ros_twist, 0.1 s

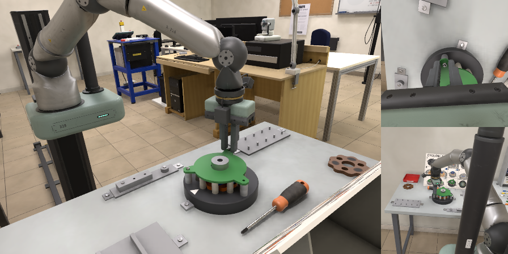R 636 281 80, 0 0 -100, 94 33 0, 15. Base. Camera 1055 -118 389, -76 51 -40, 58 81 -6

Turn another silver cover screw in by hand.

twist: {linear: {x: 0.000, y: 0.000, z: 0.000}, angular: {x: 0.00, y: 0.00, z: 0.00}}
gripper: {position: 0.001}
cmd_vel: {linear: {x: 0.000, y: 0.000}, angular: {z: 0.00}}
